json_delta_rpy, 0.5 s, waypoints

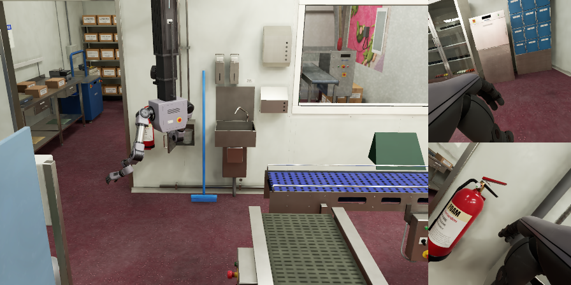R 626 -323 948, 41 -21 -89, 79 -40 46, 96, tips 15 -12 123, 26 106 124, 5 106 125, -11 40 66, -27 38 59. L 281 451 642, 52 8 -85, -33 -90 -29, 46, tips 15 -16 124, 23 -77 125, 5 -77 126, -14 -78 121, -35 -78 109. Base. Camera -2804 1688 2116, 74 -58 -33, -62 -79 0

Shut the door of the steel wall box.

{"right": {"position": {"x": 8.6, "y": 6.3, "z": -35.4}, "rotation": {"roll": 0.1, "pitch": -0.1, "yaw": -1.0}, "thumb": {"thumb_x": -0.4, "thumb_y": 0.0, "thumb_z": 0.7}, "index": {"index_x": -0.3, "index_y": 0.1, "index_z": 0.0}, "middle": {"middle_x": 0.0, "middle_y": -0.1, "middle_z": 0.4}, "ring": {"ring_x": -0.2, "ring_y": 0.7, "ring_z": -0.2}, "little": {"little_x": -0.1, "little_y": 0.1, "little_z": -0.1}}, "left": {"position": {"x": -0.1, "y": -0.5, "z": 0.2}, "rotation": {"roll": -0.1, "pitch": 0.0, "yaw": 0.0}, "thumb": {"thumb_x": -0.5, "thumb_y": -0.2, "thumb_z": -0.2}, "index": {"index_x": 0.2, "index_y": -0.3, "index_z": -0.2}, "middle": {"middle_x": 0.0, "middle_y": 0.6, "middle_z": -0.1}, "ring": {"ring_x": -0.3, "ring_y": 0.2, "ring_z": 0.0}, "little": {"little_x": 0.1, "little_y": -0.2, "little_z": 0.0}}, "base": {"forward": 0.1, "left": 0.2, "turn_left": 0.1}}
